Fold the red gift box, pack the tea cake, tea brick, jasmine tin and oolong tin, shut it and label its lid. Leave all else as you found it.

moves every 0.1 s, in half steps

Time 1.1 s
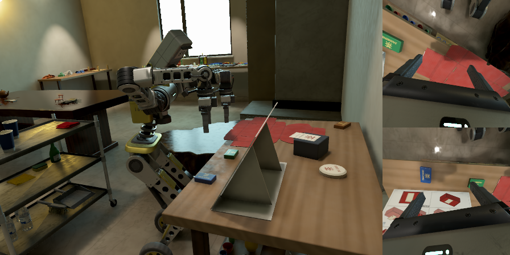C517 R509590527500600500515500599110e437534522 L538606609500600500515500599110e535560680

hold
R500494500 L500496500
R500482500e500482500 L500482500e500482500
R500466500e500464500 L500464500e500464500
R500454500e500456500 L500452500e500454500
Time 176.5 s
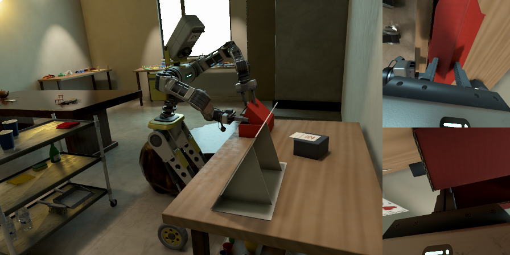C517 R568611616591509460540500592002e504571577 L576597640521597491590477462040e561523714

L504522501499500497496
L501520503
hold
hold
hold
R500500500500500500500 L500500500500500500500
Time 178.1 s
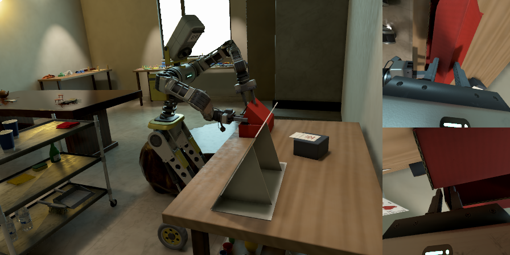C517 R567611617591509460540500592020e504572577 L576597639523597489589474462038e560521713

R453496520e478536495
R433494527e465554495
R426494518e449558488 L504508501
R435496480498500495500e422538469 L500522504500500496500
R449500449497500490500e407512458 L500534506498500488500
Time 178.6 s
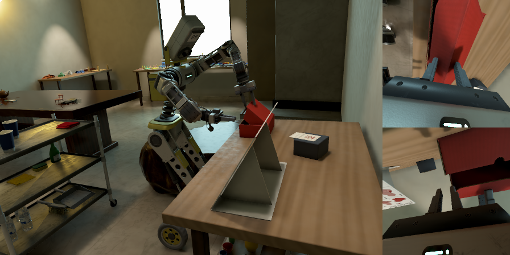C517 R549610618591507460540500592020e491583573 L576600640525596489588473462041e560522713

R467502448497498492500e415498464 L495534507493500480497
R483502463496498494500e439496475 L491532507490500477500
R492500482 L490530509490500477500
L491528507491500475500
L493528506491498475500
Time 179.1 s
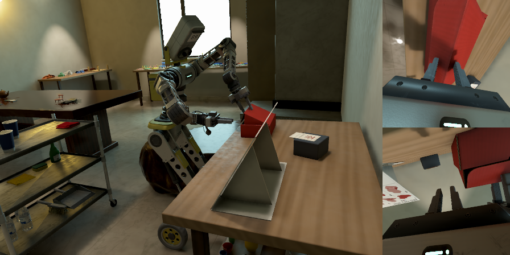C517 R546610611592503461539500592020e478583567 L573607641544588481581452465038e557517710

L494528504490500477500
R503502499 L494526504491500479500
L495520502492500484500
L498514499494500487500e506520490
R500500500 L498510499497500492500e512522496
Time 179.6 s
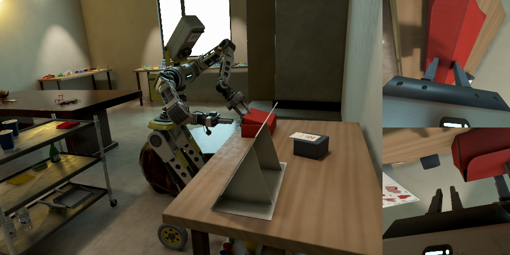C517 R546610611592503461539500592020e478583567 L571613642559577475571436469038e555519705

L501506498
hold
hold
hold
hold
L496502505507500514525
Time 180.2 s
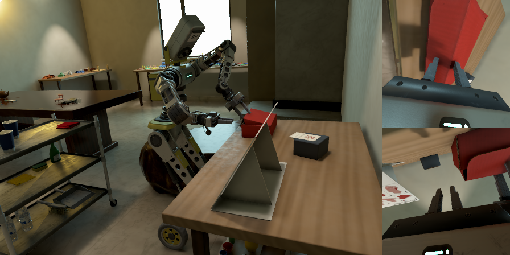C517 R546610611592503461539500592020e478583567 L571613642559576474570435470038e556521705

L489502506513500531500
L483506506515500538500
L481510505515500538500
L484512507517500539500
L490512504517500539500
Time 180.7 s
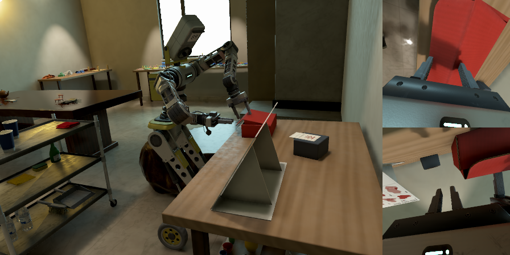C517 R546610611592503461539500592020e478583567 L568615644535593485585462464063e560524711

L495514502515500536500
L495516502514500534500
L497516501513500531500
L497516501511502526500
L500520500507502516500
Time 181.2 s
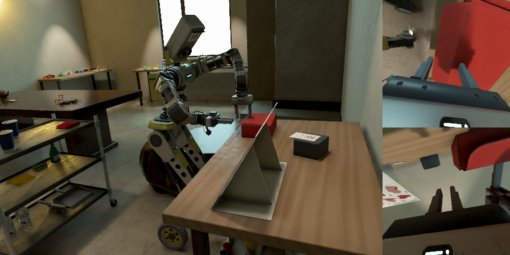C517 R546610611592503461539500592020e478583567 L567617644502600499592498461063e565535711

L500526500
L500528500e499512491
hold
hold
hold
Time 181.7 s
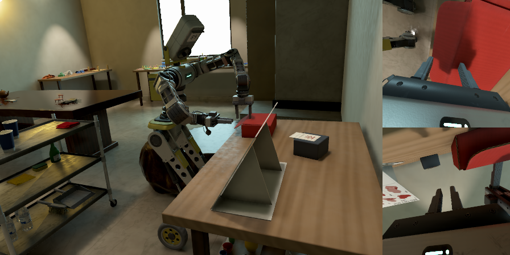C517 R546610611592503461539500592020e478583567 L567617644501600499592499461062e565535711

hold
hold
hold
hold
hold
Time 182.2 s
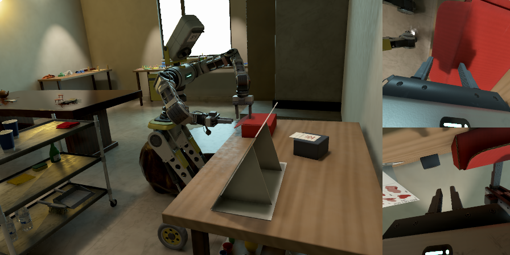C517 R546610611592503461539500592020e478583567 L567617644501600499592498461062e565535711

L503510499500500500488
L505490498498500495500
L505464498496500490500
L508440497493500484500e487450512
L510434496492500482500
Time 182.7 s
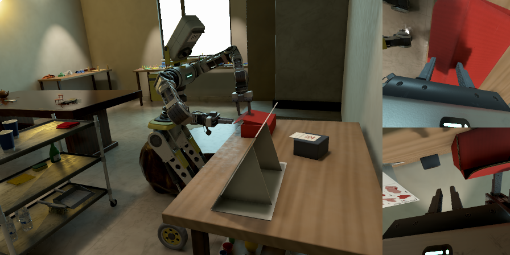C517 R546610611592503461539500592020e478583567 L568610643509599496591490461050e563528713

L513436494492500482500
L516438493494500483500
L518438492495500485500
L521440491495500485500
L523442490493500484500e484468508
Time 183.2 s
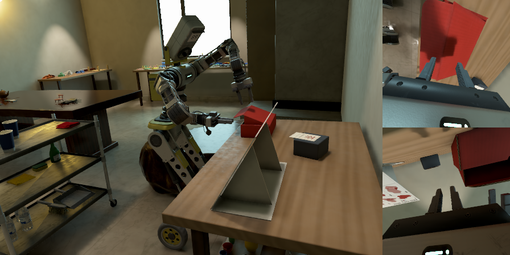C517 R546610611592503461539500592020e478583567 L572593641525596490589473462050e559518716

L518454492494500489500e484472507
L512468496497500492500
L507486499
L503496499
hold
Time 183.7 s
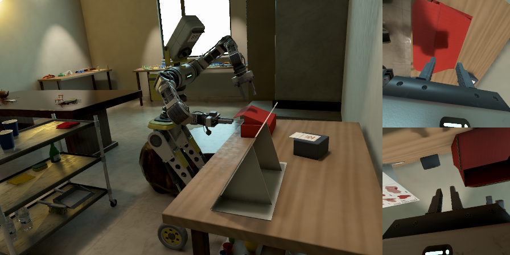C517 R546610611592503461539500592020e478583567 L575585640531594487587466463050e557514717

hold
hold
hold
L500502500
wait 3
R500500500500500500510 L482506519493500484500
L463514537486500466500
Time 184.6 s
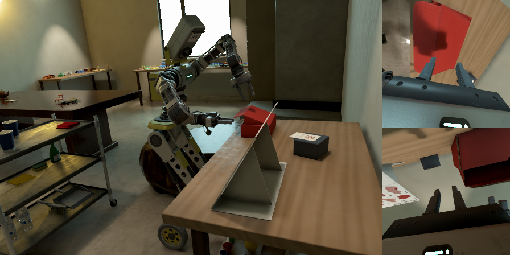C517 R546610611592503461539500592030e478583567 L573587643539591484583458464050e556512718

L454520550480500453500
L454530555480500449500
L459544554479500446500
L465552550479500446500
L475560542477500450500e504570394
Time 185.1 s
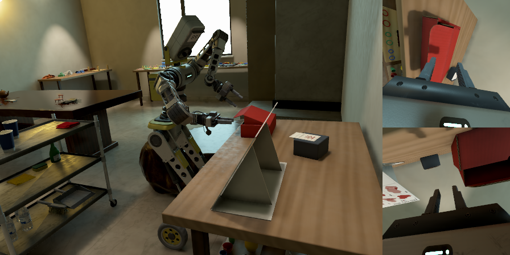C517 R546610611592503461539500592030e478583567 L563596656573561470556421475050e545504709

L485562533477502454500e533618401
L497558518483502467500e544628434
L510550506489500478500e541608469
L528534494e538568507
L540518486499500497500e534532529
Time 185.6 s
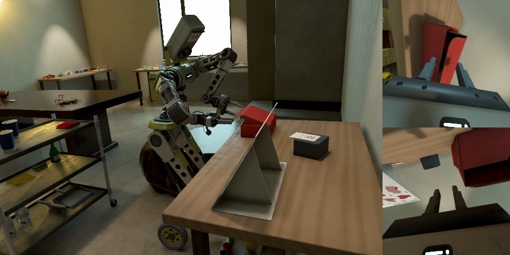C517 R546610611592503461539500592030e478583567 L565611660586535463532406486050e555532695

L540498486e529510540
L529482488e526498543
L518466492
L513452494
L510446496
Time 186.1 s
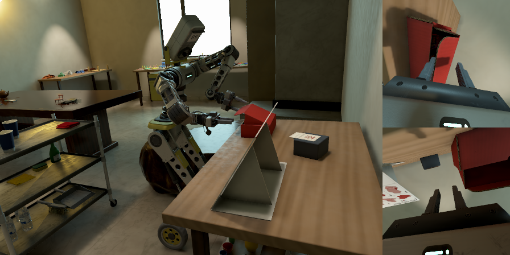C517 R546610611592503461539500592030e478583567 L571603657586535463532406486050e560529705

R502500501 L513446494
R515500510501500503500 L516450493
R530500523500500504500 L516454493e490460526
R543502532500500504500 L513462494
R550502535500500504500 L510472496
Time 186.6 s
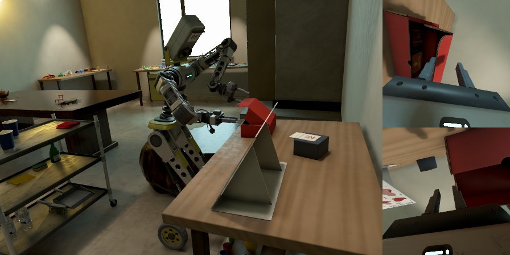C517 R553610616592506461539501592030e484585570 L575590656586535463532406486050e558518713

R543502532502500505500 L505486498
R530500523500498504500
R513500510
hold
R500500500
hold
R503500499
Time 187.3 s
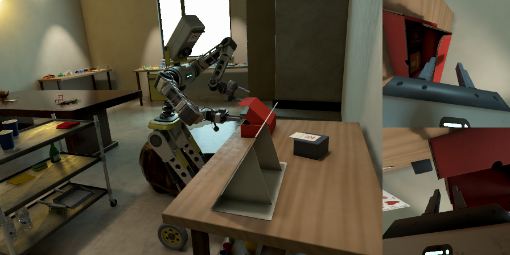C517 R559610620592508461539502592030e490587574 L575589655586535462532406486050e558517714

R511502494e507490499
R522504487
R532504485
R537504483498498499500
R537504483
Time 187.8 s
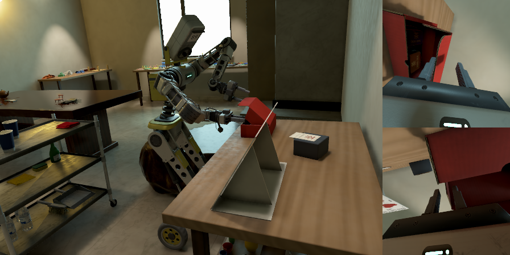C517 R565611617592508462538502592030e491584574 L575589655586535463532406486050e558517714

R535504484
R526502489
R517502494
R510500497
hold
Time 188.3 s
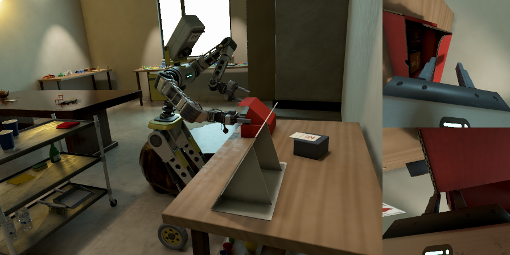C517 R572612614592507462538503593030e492584574 L575589655586535463532406486050e558517714

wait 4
R497502501
hold
hold
hold
R500500500500500500470
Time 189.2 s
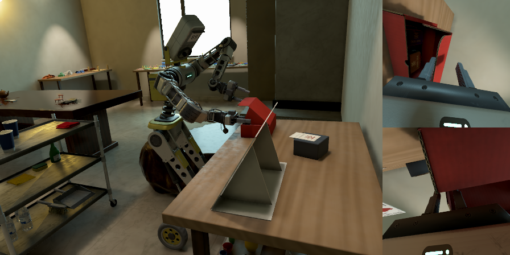C517 R571612614592507462538503593030e492584574 L575589655586535463532406486050e558517714

hold
hold
hold
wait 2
R503498499501500503500 L487496501
R503496499500500504500e505488498 L473490502502500505500
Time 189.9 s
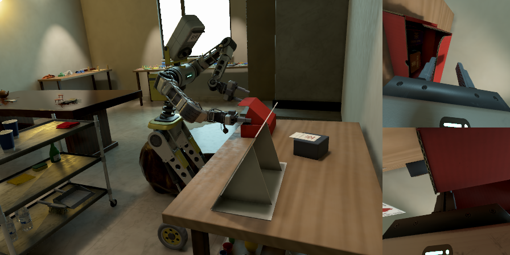C517 R571612614592508462538503593002e492583573 L575589655586535463532406486050e558517714

R500496500502500505500 L466484499507498516500
R500496500 L467478495511498526500
R500498500501500503500 L482472480518500542500
L500472463523500555500
L517484448525500560500
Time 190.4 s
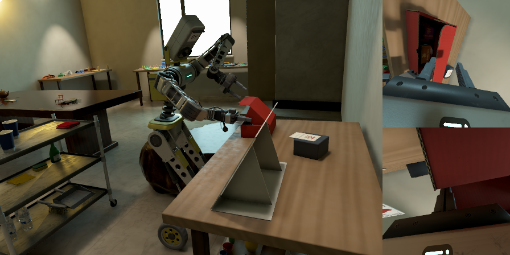C517 R572611614592511463537503593002e492582573 L568584653574559469554419476050e557511723

L528502442525500562500
L529522449522502558500
L524536462519502549500
L517548479513502531500
L513552490507500516500e511534478
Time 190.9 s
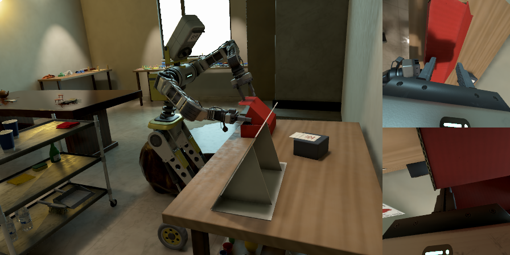C517 R572611614592511463537503593002e492582573 L575589640533593486586464463050e562522718

L515546495507500516500e507530481
L520536493509500521500
L523530490510500523500
L523522492509500521500
R499500502500500500500 L515512495506500513500
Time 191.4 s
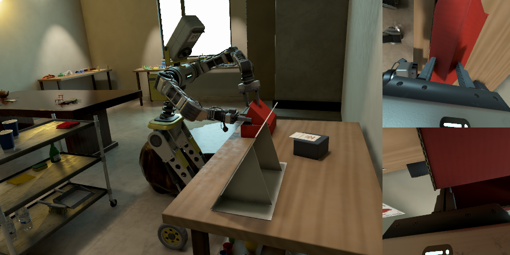C517 R572611614592511462538503593002e492582573 L579598638514599494591485461051e564532712

R499500502
hold
hold
L508506497497500492490
L510508496494500487490
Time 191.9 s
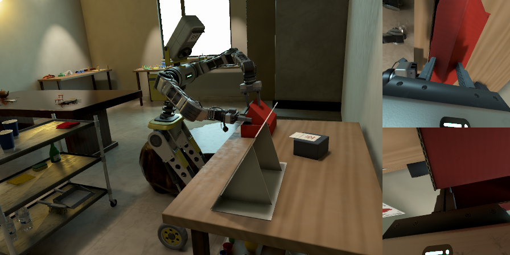C517 R572611614592511462538503592002e492582573 L580599637513599494591486460045e564533711

L510508496495500485494
L510510496494500487500
hold
L506506500
hold
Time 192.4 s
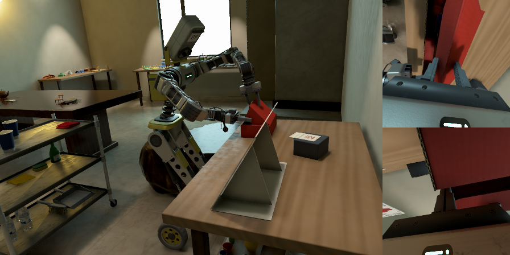C517 R572611614592511462538503592002e492582573 L582600636520597490589478461039e565532712

hold
R499498502500498500512
hold
hold
hold
R488502504
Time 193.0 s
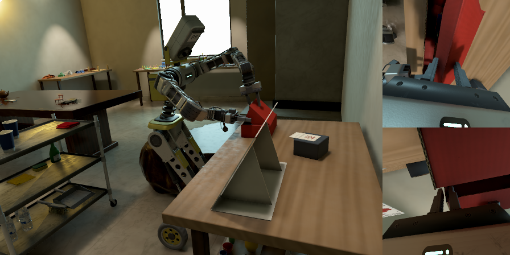C517 R572611614592511463537503593014e492582573 L582600637521597490589477461039e565532712

R464500514
R439496517501502503500e486508497
R424488512503502508500e478500489
R441480485507502516500e461476469
R481476441513502527500e440438452
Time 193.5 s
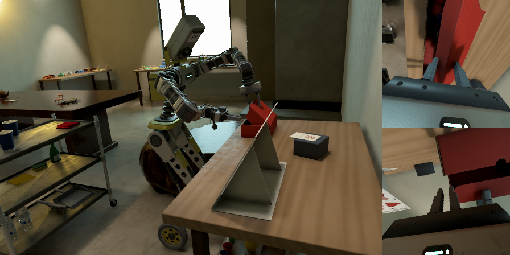C517 R557609616591518462538503593014e486581570 L582600637521597490589477461039e565532712

R508470411516502535500
R516466403516504535500
R514470417516502530500
R509480439513502522500
R506488464507502514500
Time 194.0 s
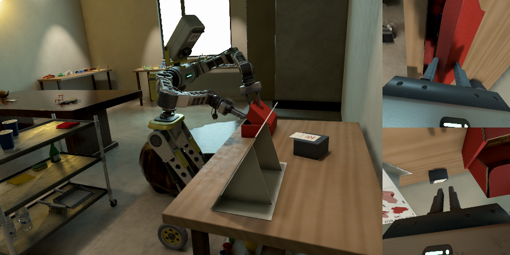C517 R560601594581547465539500592014e468562560 L582600637521597490589477461039e565532712

R502496486 L502502501501500498500
R501500496
hold
hold
hold
L499508502497498492500
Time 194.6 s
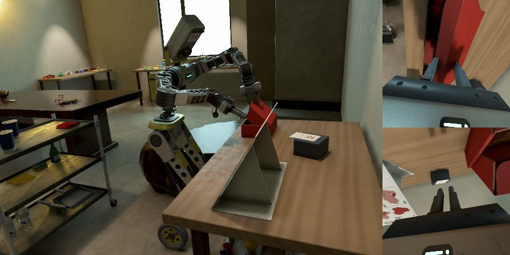C517 R560600592580549465540500592014e466561560 L582600637521597490589477461039e565532712

L494514504493498484500
L491520505491500479500
L490524504490500477500e493480501
L489528506491500475500
L489528506491500475500
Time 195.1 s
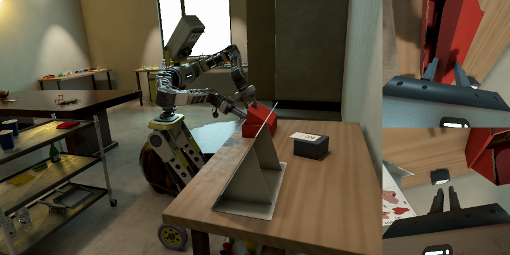C517 R560600592580549465540500592014e466561560 L580605638538591484584459464039e563528714

R500500500 L490528504490500477500
L492528503490500477500
L494526504490500477500
L495524502491500479500
L497514501
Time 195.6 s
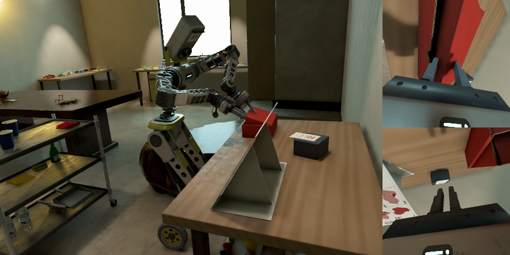C517 R560600592580549465540500592014e466561560 L578613639559577474570436470039e562529709

L500506500499500497500
L500502500
hold
L499502502503500503523
L496502505508500516500
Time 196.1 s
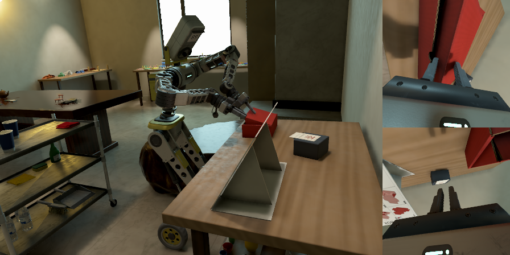C517 R560600592580549465540500592014e466561560 L577613639559576474570435470051e562529709

L491504507513500531500
L482512508515500538500
L480512507517500539500
L483512506517500539500
L490512504517500539500e508524501
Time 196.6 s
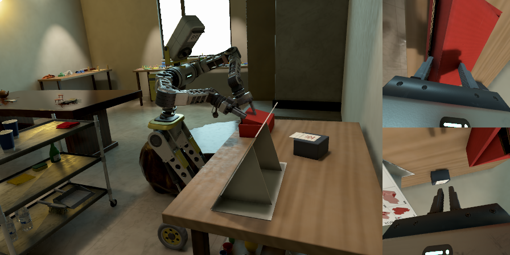C517 R560600592580549465540500592014e466561560 L574615641532594487586465463062e565532713

L492514503515500538500
L493516501515500536500
L498516499513500533500
L498516499510500528500
L500518500507500516500
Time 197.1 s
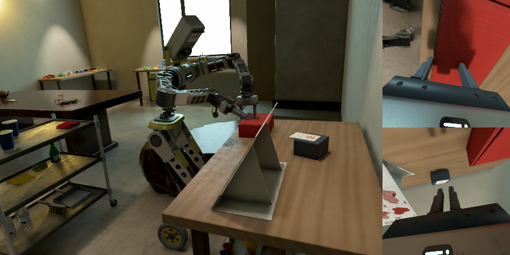C517 R560600592580549465540500592014e466561560 L573618641501600499592498461062e566542710

L500520500
L500520500
hold
hold
R506478496497498503512 L503492503501498498500
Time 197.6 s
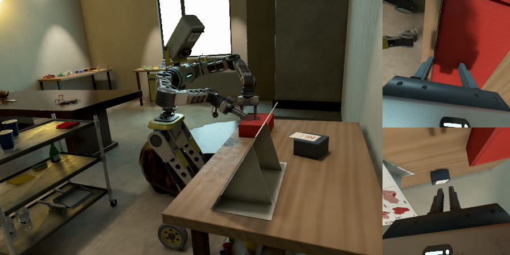C517 R560600592580550465540501592014e466561560 L573618641499600500592501461062e566543710

R512458492491494505500 L506466513499490497500
R530466480475488509500e511476500 L513450542496470494500e507452548
R548488467458480513500e523482503 L522454574495448491500e509442575
R556504462453476515500e529490503 L528466587495438491500e509454590
R554512462452476517500e530492506 L529476589494436493500e504462592
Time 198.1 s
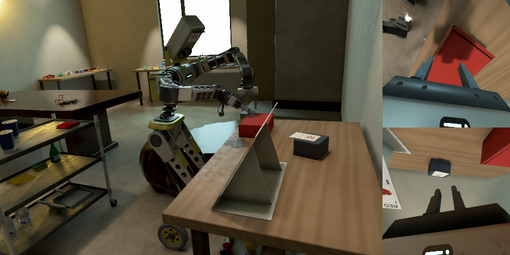C517 R569595585580548463525529592026e470557560 L577609655505600497600495494062e568532725

R554512463452476517500 L529480589492434493500e496464591
R556510462452478517500 L528480591490434492500e489468591
R556512462451478519500 L526478590490436494500e487478592
R554512462451478519500 L526478590489436496500e480480591
R554512462451478519500 L528480591489434496500
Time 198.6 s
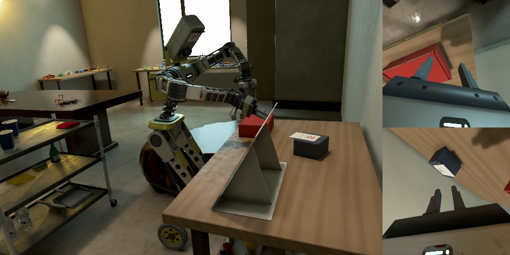C517 R584598575580544459498570572026e480555562 L585603680514599493584492553062e565525751

R554512462451478519500 L527480588487436495500e474506595
R555512464451480519500 L529480589484436496500e473522599
R553510465453480520500 L528480587484438496500e468522591
R542508472464484515500 L520484568488452497500e472524569
R528506479475490509500 L514490546493468497500e481526546
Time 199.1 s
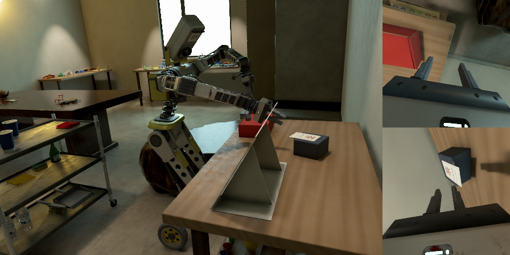C517 R599601565580540456473591532026e491553567 L592597704523597490540500592062e557529775

R513504490487496506500 L507496525498482499500e493520523
R503502497 L501498507500494500500e498504506
R500500500500500500500 L500500500e500498500
hold
hold
hold
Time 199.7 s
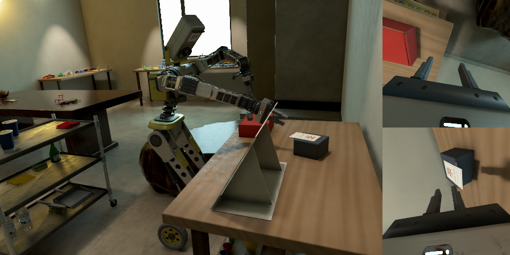C517 R600601564580539455471591528026e493552567 L592597706524597490535500594062e556531778

hold
hold
L503498499
hold
L500500500
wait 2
R504522500492500493500
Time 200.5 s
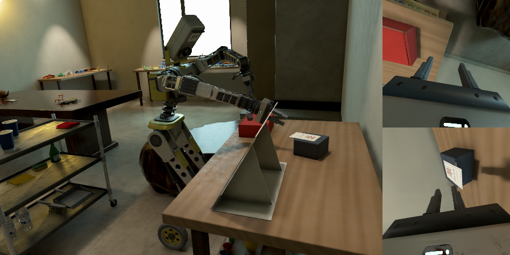C517 R601602564581538455472592527026e493552567 L593597706524597490536500593062e556531778

R509544499486500486500
R513564499480500479500
R520566499477500476500
R529552492485500483500e533552531
R537526483492500493500e532526528
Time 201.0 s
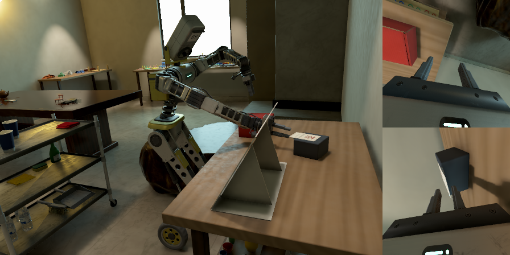C517 R605616563585519451486598513026e499568573 L593597705524597490535500593062e556531778

R533510483e526512521
R522506487
R511502494
hold
hold
hold
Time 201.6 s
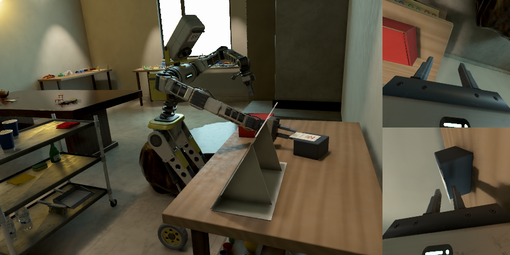C517 R611617560585517451487598512026e503570576 L593597706524597490535500593062e556531778

R500500500500500500474
hold
hold
hold
hold
hold
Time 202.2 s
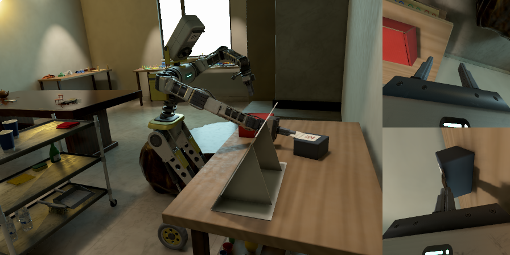C517 R611617560585516450488599512000e503570576 L593597706524597490535500593062e556531778

R499490502
R497472503
R495452502
R495446502
R497454503
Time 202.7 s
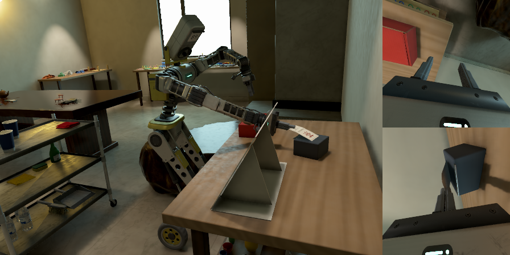C517 R610610561585517451487598512000e501565573 L593597706524597490535500593062e556531778

R497468501
R498484499
R500496500
hold
hold
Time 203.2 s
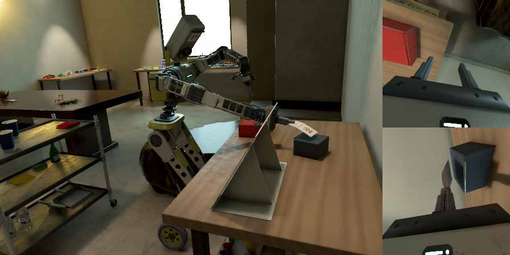C517 R609604561585517451487598512000e500563572 L593597706524597490535500593062e556531778

R480496518501498498500e489490491 L500500478499500502466
R456492538500496500500e473484481 L499500454501500503500
R435488554500494500500e460488475 L497502432503502503500
R424486566500494500500e456490476 L497502421502502505500
R421484574500492500500e459492479 L499502418
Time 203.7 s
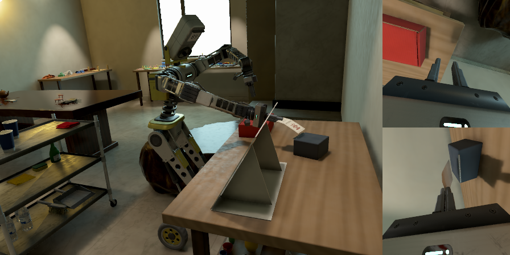C517 R597601572587517454487598512000e492560567 L592597692521597492536500593028e562528765

R422488576498492499500e466498484 L499504418500502504500
R428490581498490499500e476502490 L500502416502502505500
R436492589500488500500e487504495 L500500416503502503500
R443498593500486500500e500506500 L497504417500502504500
R446500597499486497500e511514504 L500502416500502504500
